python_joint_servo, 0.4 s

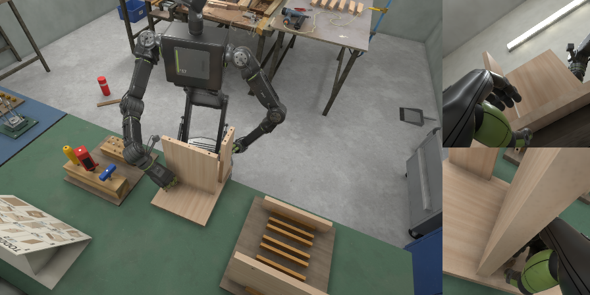R joints 55 4 -40 54 67 -77 -40, 559 14 844, -18 7 -98, 33 94 0, 8, tips 15 30 124, 15 63 125, 6 43 70, -10 41 63, -22 39 57. L joints 23 46 -103 81 -112 -104 150, 341 203 806, 93 -37 -1, 0 2 -100, 42, tips 15 -18 124, 21 -75 125, 4 -75 125, -13 -76 121, -28 -78 110. Torso joints 416. Base. Camera 1086 289 1778, -63 -8 -77, -19 98 6
right.servo_j([0.963, 0.077, -0.690, 0.938, 1.163, -1.350, -0.700])
right.gripper.move(0.008)
right.move_thumb(0.015, 0.030, 0.124)
right.move_index(0.015, 0.063, 0.125)
right.move_middle(0.006, 0.043, 0.070)
right.move_ring(-0.010, 0.041, 0.063)
right.move_little(-0.022, 0.039, 0.057)
left.servo_j([0.407, 0.805, -1.806, 1.409, -1.955, -1.819, 2.619])
left.gripper.move(0.042)
left.move_thumb(0.015, -0.018, 0.124)
left.move_index(0.021, -0.075, 0.125)
left.move_middle(0.004, -0.075, 0.125)
left.move_ring(-0.013, -0.076, 0.121)
left.move_little(-0.028, -0.078, 0.110)
torso.move(0.416)
base.move(0.000, 0.000, 0.000)

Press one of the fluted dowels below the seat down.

right.servo_j([1.011, 0.088, -0.675, 0.994, 1.172, -1.418, -0.635])
right.gripper.move(0.007)
right.move_thumb(0.015, 0.031, 0.124)
right.move_middle(0.006, 0.043, 0.073)
right.move_ring(-0.010, 0.040, 0.066)
right.move_little(-0.021, 0.039, 0.059)
left.gripper.move(0.041)
left.move_index(0.021, -0.076, 0.126)
left.move_ring(-0.012, -0.077, 0.122)
